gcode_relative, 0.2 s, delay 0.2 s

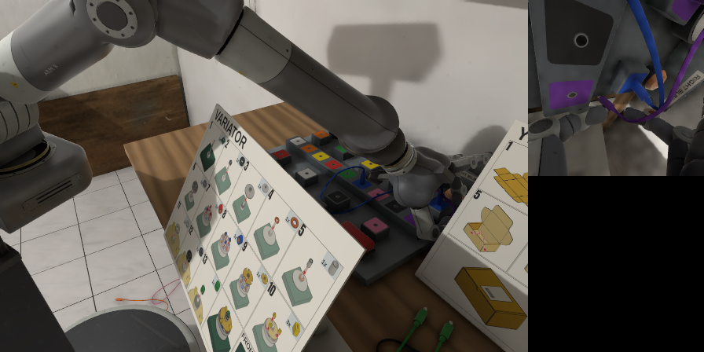R 463 -754 913, 40 -58 -71, 86 -4 51, 22, tips 0 -24 158, 30 124 157, 0 21 160, -30 124 157. Base. Camera -184 -755 1384, 69 47 -56, 54 -84 -4

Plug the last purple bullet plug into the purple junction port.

G91 G1 X0.2 Y-0.5 Z-1.2 A0.0 B0.0 C0.0 S21.9
